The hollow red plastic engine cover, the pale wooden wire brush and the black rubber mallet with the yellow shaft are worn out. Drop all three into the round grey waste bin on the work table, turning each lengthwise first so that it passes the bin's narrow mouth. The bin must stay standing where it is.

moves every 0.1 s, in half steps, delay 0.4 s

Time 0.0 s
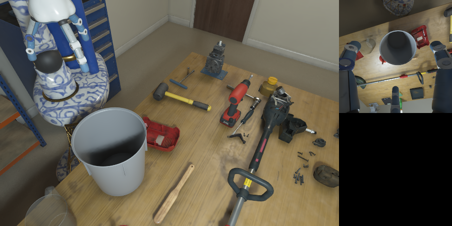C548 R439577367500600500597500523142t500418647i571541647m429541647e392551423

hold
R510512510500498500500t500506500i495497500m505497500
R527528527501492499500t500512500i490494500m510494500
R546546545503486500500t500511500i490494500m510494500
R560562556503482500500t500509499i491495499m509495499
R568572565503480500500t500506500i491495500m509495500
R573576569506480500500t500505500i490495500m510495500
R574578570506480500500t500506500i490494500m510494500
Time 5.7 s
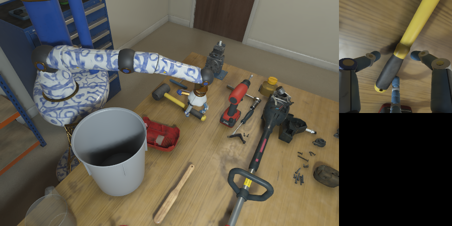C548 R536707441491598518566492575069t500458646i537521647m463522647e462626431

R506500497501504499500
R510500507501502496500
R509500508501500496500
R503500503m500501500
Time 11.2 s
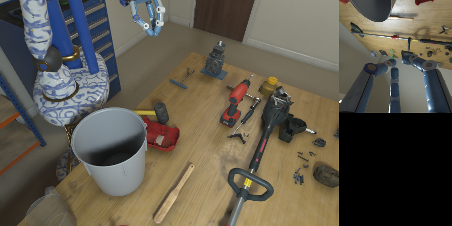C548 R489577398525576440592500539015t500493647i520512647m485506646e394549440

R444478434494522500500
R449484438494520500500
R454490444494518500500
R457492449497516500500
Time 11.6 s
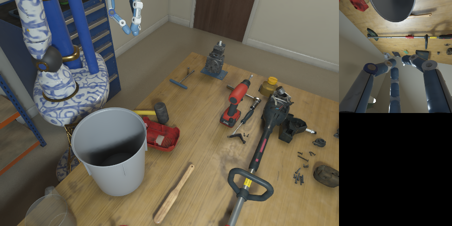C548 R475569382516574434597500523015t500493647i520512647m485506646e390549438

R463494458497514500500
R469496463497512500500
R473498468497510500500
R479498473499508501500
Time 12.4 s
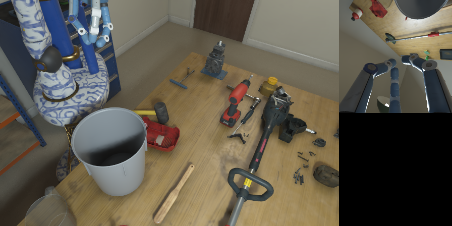C548 R457565361501570429600500501015t500493647i520512647m485506646e387548436

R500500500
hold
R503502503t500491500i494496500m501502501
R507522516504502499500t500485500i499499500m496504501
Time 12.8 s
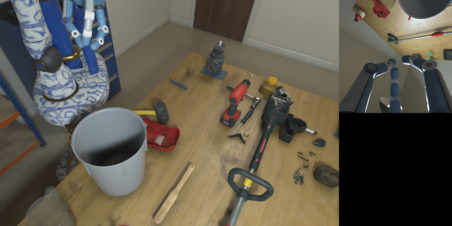C548 R455565358499570429600500499015t500493647i520512647m485506646e387548436

R516546532511502497500t500481500i505502500m491507501
R526570548517502494500t500481500i512507500m487508500
R531586559521502493500t500482500i515509500m484510500
R531596565523502494500t500482500i516510500m484510500
R532600568525502494500t500482500i516510500m483510500
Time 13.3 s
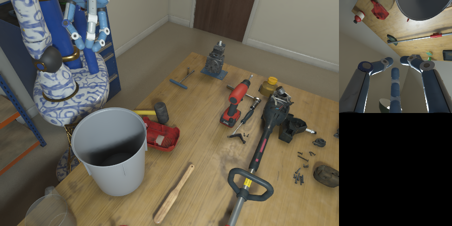C548 R456568361499572430600499498021t500483647i517510647m484509647e386548436

R532600571527502493500t500486500i513507500m487507500
R533598572525502491500
R533600572524504490500
R533600569524502490500
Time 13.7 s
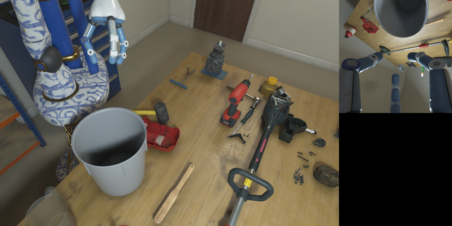C548 R463588374501581441600495496063t500460647i534520647m466520647e386548437

R532600571524502490500
R530600572525502489500
R530598572525502489500
R529598573525502489500
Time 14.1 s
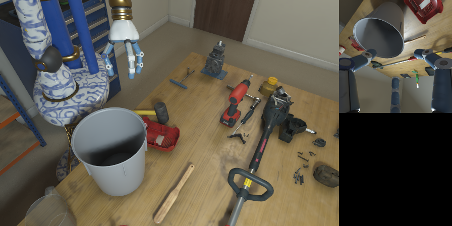C548 R470610390505590456599490492085t500449647i544525647m456525647e388548437

R530598575523502489500e533506510
R530598575523502489500e538508513
R530598572523502489500
R527596563520504489500
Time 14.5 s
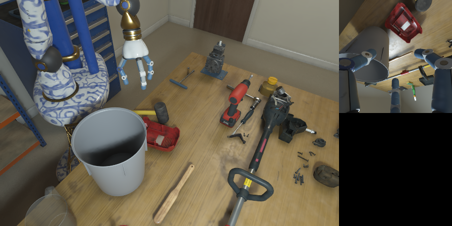C548 R477632406511595472598484487086t500449647i544525647m456525647e392549438

R524588552515502490500
R523580539513500493500
R519566521508500494500
R514552508
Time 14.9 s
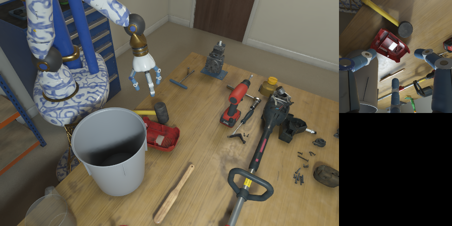C548 R484653422518597487596480482086t500449647i544525647m456525647e401551440

R506528503
R503508500
hold
hold
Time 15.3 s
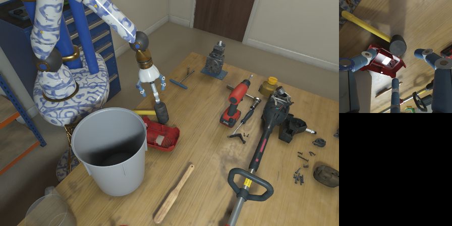C548 R488670429522597493595477479086t500449647i544525647m456525647e412555441

R507522504
R513546507499500501500
R518558507
R516556504497500500500
R511548500
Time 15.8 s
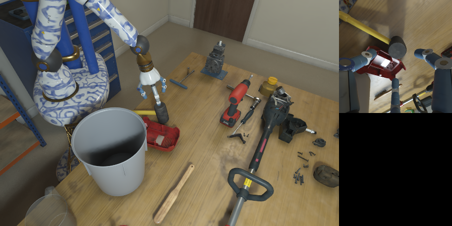C548 R489672429523597494595477479086t500449647i544525647m456525647e415556440

R508538497
R506528497
R504520499
hold
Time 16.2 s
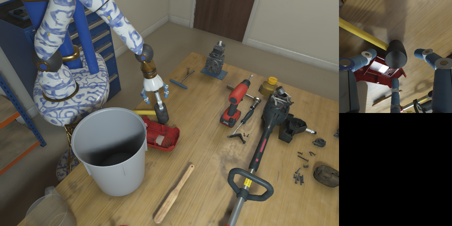C548 R492683431521597492595477479086t500449647i544525647m456525647e424561442

R500502500
hold
hold
R501504499t500502500i498499500m502499500
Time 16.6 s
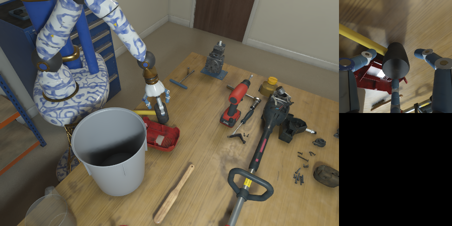C548 R493690430522597492595477479086t500449647i544525647m456525647e430565442

R501508496t500505500i496498500m504498500
hold
Rt500505500i496498500m504498500
Rt500505500i496498500m504498500
R501500501t500505500i496498500m504498500
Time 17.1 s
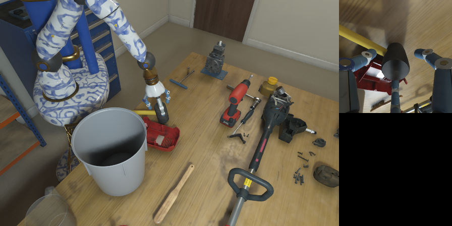C548 R494691430522597492595477479085t500449647i544525647m456525647e430566442

Rt500505500i495497500m505498500
Rt500506500i495497500m505497500
Rt500506500i495497500m505497500
Rt500506500i495497500m505497500
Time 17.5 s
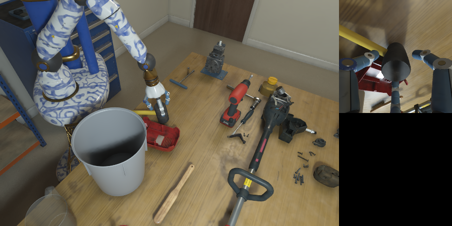C548 R494691430522597492595477479075t500455647i539523647m461523647e431566442

Rt500506500i495497500m505497500
Rt500506500i495497500m505497500
Rt500501500i495497500m505497500
Rt500510497i489494497m510494497
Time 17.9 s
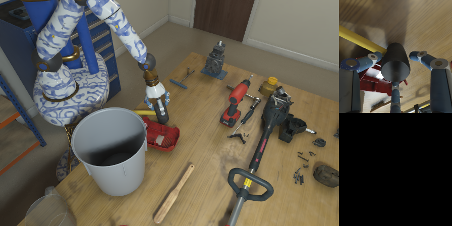C548 R494691430522597492595477479062t500462647i534520647m466520647e431566442

Rt500523491i475485488m525485488
Rt500534484i463479477m537478477
Rt500534483i462478475m539478475
hold
hold
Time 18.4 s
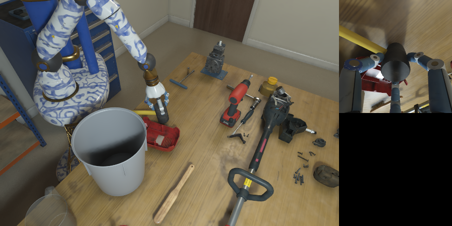C548 R494691430522597492595477479053t500465648i530517647m470517647e431566442

Rm538477476
hold
R499496499
R499494499
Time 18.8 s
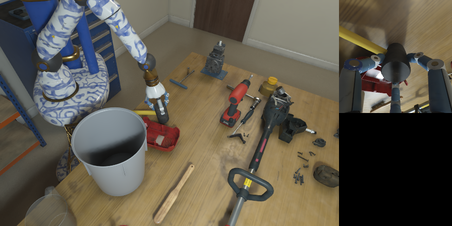C548 R494692430522597492595477479050t500468646i528517646m471517646e431566442

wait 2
R501492501
R503484500
R507480499
R510474496
